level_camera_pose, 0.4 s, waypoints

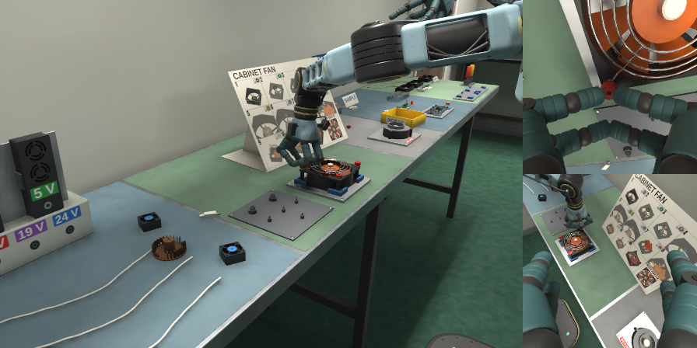R 412 75 1234, -77 60 -21, -32 -9 94, 112, tips 19 -66 131, 19 66 131, -19 66 131, -19 -66 131. L 93 411 996, -11 99 -8, 64 1 -77, 6, tips 19 10 108, 19 -12 108, -19 -6 107, -19 5 107. Base. Camera 462, 0 39 92, 100 0 0
R603519559423560479468491594112t500500500i500500500m500500500r500500500 L523603499489599492564501423006t500500500i500500500m500500500r500500500 B500500500

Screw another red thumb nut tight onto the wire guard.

L522603500488599494545500410000t500494496i500509495m500507495r500493495
